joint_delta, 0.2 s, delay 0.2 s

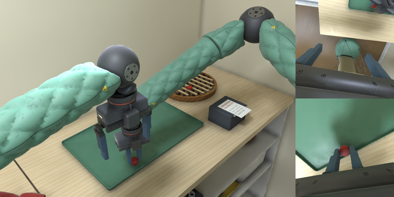R joints 109 19 -116 108 -79 66 95, 677 65 42, 0 0 -100, -22 -98 0, 25. L joints 113 55 -86 134 -65 97 -99, 507 183 297, 0 0 -100, 0 -100 0, 110. Torso joints 608. Camera 32 442 769, 69 -48 -54, -59 -81 -4

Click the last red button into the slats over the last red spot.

R530561504504528529436475 L500499500499500500500500
